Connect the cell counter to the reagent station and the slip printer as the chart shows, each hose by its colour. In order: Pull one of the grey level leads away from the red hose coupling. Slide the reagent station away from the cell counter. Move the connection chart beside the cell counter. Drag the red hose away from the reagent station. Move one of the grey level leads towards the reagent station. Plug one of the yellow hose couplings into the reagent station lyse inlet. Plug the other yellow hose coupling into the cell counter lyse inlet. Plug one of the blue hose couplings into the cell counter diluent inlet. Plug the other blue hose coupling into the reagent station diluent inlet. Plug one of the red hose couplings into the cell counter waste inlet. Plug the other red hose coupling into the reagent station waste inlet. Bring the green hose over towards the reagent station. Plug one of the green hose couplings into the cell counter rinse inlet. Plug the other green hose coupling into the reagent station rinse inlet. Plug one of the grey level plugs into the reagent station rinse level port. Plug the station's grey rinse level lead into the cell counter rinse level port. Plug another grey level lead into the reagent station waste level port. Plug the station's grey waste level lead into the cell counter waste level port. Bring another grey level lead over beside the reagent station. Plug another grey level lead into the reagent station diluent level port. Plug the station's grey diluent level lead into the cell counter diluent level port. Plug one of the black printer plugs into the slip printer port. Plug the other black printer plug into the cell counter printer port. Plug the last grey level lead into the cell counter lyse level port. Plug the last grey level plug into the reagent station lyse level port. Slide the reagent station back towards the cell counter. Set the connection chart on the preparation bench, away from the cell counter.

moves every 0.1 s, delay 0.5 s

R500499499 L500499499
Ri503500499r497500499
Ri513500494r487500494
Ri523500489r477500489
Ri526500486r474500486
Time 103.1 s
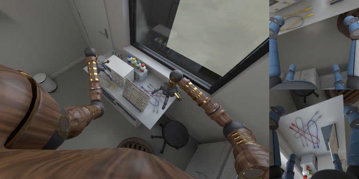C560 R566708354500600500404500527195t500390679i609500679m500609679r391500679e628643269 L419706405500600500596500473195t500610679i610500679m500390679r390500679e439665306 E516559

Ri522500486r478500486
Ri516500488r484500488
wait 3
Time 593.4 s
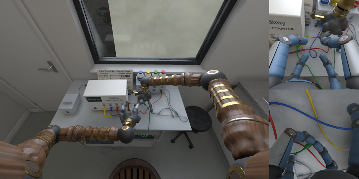C551 R520719390500600500580500560000t500491662i616500676m499510662r384500677e598597342 L495677348506557582563434541056t500538679i538500679m500462679r462500679e388651291 E500550

R514467489502508512500t500511491m500484487e545489480
R517474492502509515500t500512489m500481484e549499472
R519479494501509516500t500514488m500479482e549507466
R518481495501510516500t500516486m500476479e544511464 L502500500500500498500
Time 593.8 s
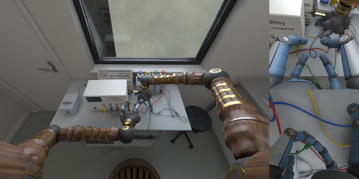C551 R521712387499600501580501560000t500491662i616500676m499510662r385500677e605593341 L495677348506556582563434541056t500538679i538500679m500462679r462500679e388651291 E500550

R518484495500510516500t500516485m500475477r499500500e540514462 L508502503500500493500
R517485495500509517500t500517484e536515461 L514503506501500489500
R517486496500508517500m500474476 L517503507501500485500
R517486496499508517500m500474475 L517504507500501483500e495504488
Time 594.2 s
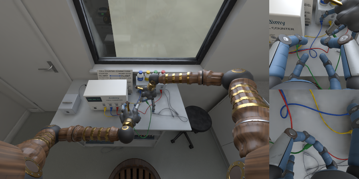C551 R526699384480598505585514550000t500491662i616500676m499510662r385500677e625590330 L495677348506556582563434540056t500538679i538500679m500462679r462500679e388651291 E500550

R517487497499509516500 L516504507500501482500e493504486
R516487497499508516500 L515503506500501482500e493502488
R516487496498507517500t500516485i499500501m500476477r502500500 L514503506500501482500e493501488
R516488497497507517500t500513488i498500501m500480482r502500501 L514504506500502482500e494502488
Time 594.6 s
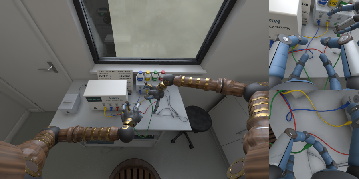C551 R533692383458590510585535538000t500491663i616500676m499510663r384500677e642596312 L500678351513555583555426540056t500538679i538500679m500462679r462500679e387652289 E500550

R516489497497507517500t500515487m500477480 L513504506500502482500e494503488
R516489497496506517500t500517485i499500500m500475477 L513503506499502482500e496503487
R516488497496506517500t500518484m500474475 L513503505499502482500
R517489497496506517500i501500500r500500499 L512503505499502482500
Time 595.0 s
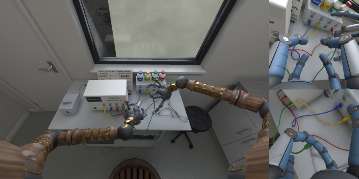C551 R540686382439578515578556527000t500491663i616500676m500510663r384500677e652606294 L507680355527549583534415540056t500538679i538500679m500462679r462500679e385654283 E500550

R517489497496505517500 L512504505499502483500
R517491497495504517500r499500499 L513504506499502483500
R511500499495504518500 L514505507498503482500e508512482
R503511501495503518500 L514505507498503482500e511513479
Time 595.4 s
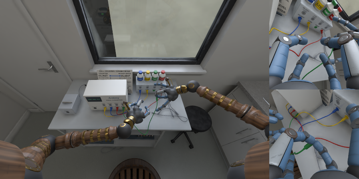C551 R547681381423561518563576516000t500491663i614500677m500510663r385500678e653619277 L514681358541541582511409540056t500538679i538500679m500462679r462500679e384656277 E500550

R494519503495502517500 L514505507498503483500e515514479
R486523503495502517500 L515507507498503483500
R480527504495502516500t500516485m500475477 L517510508498503483500
R478528504495502513500t500513488i499500500m500479482r501500501 L517512507498503484500
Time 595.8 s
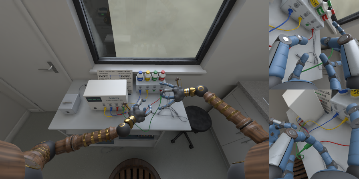C551 R555676381411540521542590506000t500492663i616500677m500510663r385500677e648633266 L521683361552530580488410542056t500538679i538500679m500462679r462500679e386660270 E500550

R480525503497501508500t500511490i498500500m499482485e475517512 L511516504498502489500
R484520502t500508493i498500501m499487490r502500501e485508511 L503518501499501494500
R491511501 L499511499
Ri501500500m500487490r500499500 L499503499
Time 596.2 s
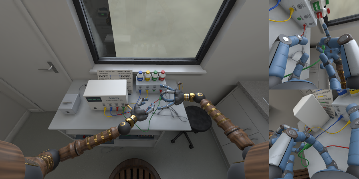C551 R551684382404517523517599497000t500492663i615500677m500510663r385500677e633648267 L528685365562518577467417546056t500538679i538500679m500462679r462500679e395667260 E500550

Rr499500500
R499499499 L499500499
hold
hold
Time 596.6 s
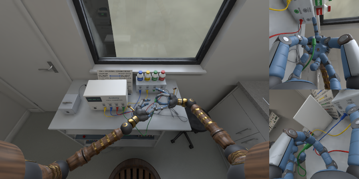C551 R544694384403508523506600493000t500491663i614500678m499510663r386500678e625654270 L532692367566511575457424549056t500538679i538500679m500462679r462500679e405672250 E500550

R498498499 L498499498
hold
hold
hold
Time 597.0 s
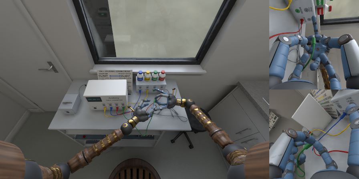C551 R544695384403508523507600493000t500491663i614500678m499510663r385500678e625654270 L533693367566511575457424549056t500538679i538500679m500462679r462500679e405672250 E500550

L503502505501501500500t500495500i496500500m500505500r505500500
L508504512
L511503515501501500500t500495500i496500500m500506500r505500500
L513502514501501500500t500496500i496500500m500505500r505500500
L514501511501501500500t500497500i496500500
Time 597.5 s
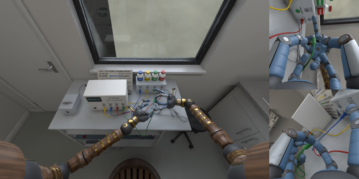C551 R543695384403508523507600493000t500491663i614500678m499510663r385500678e625654270 L532692367566511575457424549056t500538679i538500679m500463679r462500679e404672250 E500550

L513499508t500499500i499500500m500502500r501500500
L507499504t500493497i489500496m500512495r511500495
Lt500499500i498500500m500500499r501500500
L499499498
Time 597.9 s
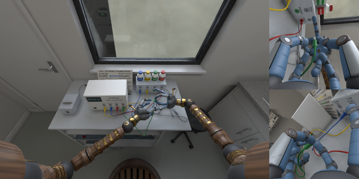C551 R543695384403508523507600493000t500491663i614500678m499510663r385500678e625653270 L536694372567510574458423548045t500533679i534500679m500468679r467500679e411674254 E500550

Lm500494502
hold
Lt500497500i498500500m500501501r503500500
Lt500495500i496500500m500504500r505500500
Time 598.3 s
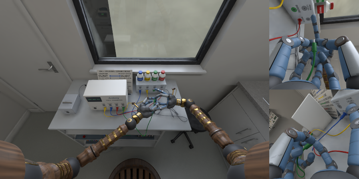C551 R543695384403508523507600493000t500491663i614500678m500510663r385500678e625654270 L541694375568509573459423548033t500528677i528500677m500475677r474500677e415675256 E500550

Lm500504500
Lt500495500i496500500m500505500r505500500
Lt500495500i496500500m500504500r505500500
Li496500500m500505500r505500500
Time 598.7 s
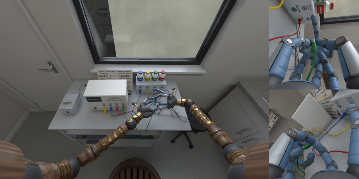C551 R543695384403508523507600493000t500491663i614500678m499510663r385500678e625654270 L541694375568509573459423548039t500529679i529500679m500470679r471500679e415674256 E500550

Lt500495500i496500500m500505500r505500500
Lt500495500i495500500m500505500r505500500
Lt500495500i495500500m500505500r505500500
Lt500501500i495500500m500505500r506500500
